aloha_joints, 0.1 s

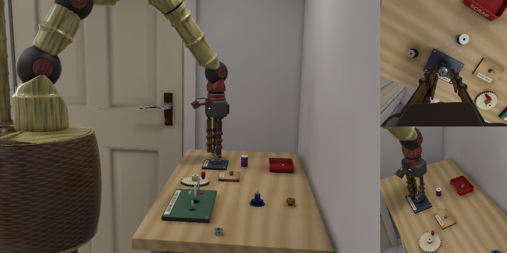R joints 9 29 30 82 0 37 6, 642 -92 68, 1 0 -100, -25 -97 0, 35. Torso joints 296. Base. Camera -414 -1369 453, 58 79 -18, 81 -59 0
[0.151, 0.513, 0.530, 1.436, 0.002, 0.650, 0.099, 0.27, 0.296, 0.000, 0.000, 0.000]

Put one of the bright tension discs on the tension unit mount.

[0.151, 0.513, 0.530, 1.436, 0.002, 0.650, 0.099, 0.29, 0.296, 0.000, 0.000, 0.000]
